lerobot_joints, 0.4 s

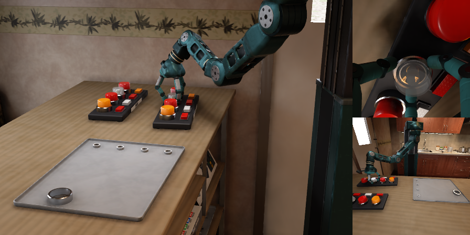R joints 64 46 67 31 -87 131, 377 -490 888, -1 -2 -100, -98 17 0, 52, tips 0 -31 151, 30 17 151, -31 18 151. Torso joints 626. Base. Camera 390 1317 1405, -1 -95 -31, -100 2 -1
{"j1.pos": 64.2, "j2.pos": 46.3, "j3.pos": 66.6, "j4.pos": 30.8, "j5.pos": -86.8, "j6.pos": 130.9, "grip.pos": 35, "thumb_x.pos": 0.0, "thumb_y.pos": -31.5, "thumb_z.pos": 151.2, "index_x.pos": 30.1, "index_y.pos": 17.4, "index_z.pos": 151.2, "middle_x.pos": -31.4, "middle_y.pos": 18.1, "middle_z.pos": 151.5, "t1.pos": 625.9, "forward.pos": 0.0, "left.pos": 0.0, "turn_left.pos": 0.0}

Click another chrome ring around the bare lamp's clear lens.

{"j1.pos": 64.3, "j2.pos": 46.1, "j3.pos": 65.8, "j4.pos": 30.8, "j5.pos": -85.9, "j6.pos": 130.5, "grip.pos": 25, "thumb_x.pos": 0.0, "thumb_y.pos": 5.5, "thumb_z.pos": 130.3, "index_x.pos": -18.9, "index_y.pos": -5.6, "index_z.pos": 114.3, "middle_x.pos": 19.6, "middle_y.pos": -8.8, "middle_z.pos": 111.6, "t1.pos": 625.8, "forward.pos": -0.1, "left.pos": 0.0, "turn_left.pos": 0.0}
